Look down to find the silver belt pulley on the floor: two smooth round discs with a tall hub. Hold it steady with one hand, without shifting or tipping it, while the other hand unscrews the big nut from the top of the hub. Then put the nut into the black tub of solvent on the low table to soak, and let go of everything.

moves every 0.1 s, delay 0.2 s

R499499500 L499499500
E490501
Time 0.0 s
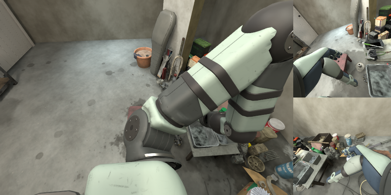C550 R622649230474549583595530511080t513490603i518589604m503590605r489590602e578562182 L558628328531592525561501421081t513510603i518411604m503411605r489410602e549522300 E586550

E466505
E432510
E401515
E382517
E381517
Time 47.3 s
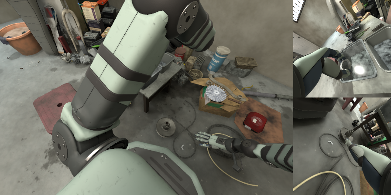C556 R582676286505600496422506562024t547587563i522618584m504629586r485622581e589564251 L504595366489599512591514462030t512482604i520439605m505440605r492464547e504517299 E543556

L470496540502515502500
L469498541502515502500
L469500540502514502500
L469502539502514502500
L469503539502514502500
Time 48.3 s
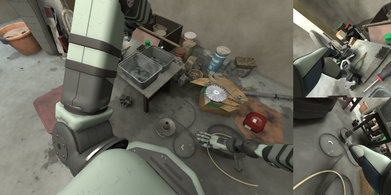C556 R582676285505600496422506562024t547587563i522618584m504629586r485622581e590563251 L470595410490597521557523421029t512482604i520440605m506440605r492464547e482519318 E543556

L466510535502515502500
L465510535502514502500
L465511535502514502500
L466512532502515501500
L467512528502514501500
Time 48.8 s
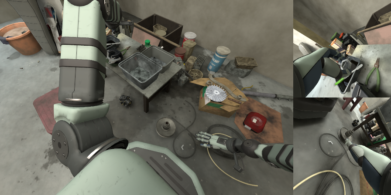C556 R582676285505600496422506562024t547587563i522618584m504629586r485622581e590563251 L452601430493596526533527410029t513482604i520440605m505441605r492464547e466528330 E543556

L472509524502511501500
L479507518502509501500
L485504511501507501500t502490498i500505499m500504499
L492501505t501491498
hold
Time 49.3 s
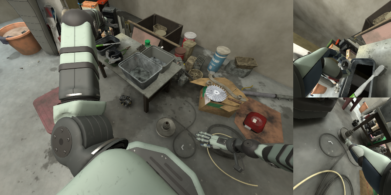C557 R582676285505600496422506562024t547587563i522618584m504629586r485622581e590563250 L438607444496596529512529405029t513482604i520440605m505441605r492464547e452546338 E543556

hold
hold
L500499499
hold
L500498498
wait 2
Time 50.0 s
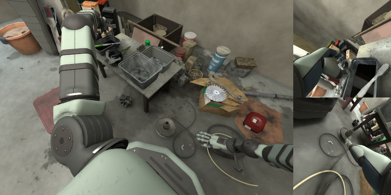C556 R582676285505600496422506562024t547587563i522618584m504629586r485622581e590564250 L436607445497596529511529405030t513482604i520440605m505440605r492464547e450549339 E543556

hold
L500505505501498499500
L500513510502495497500
L500526510502492495500
L500532509503491495500
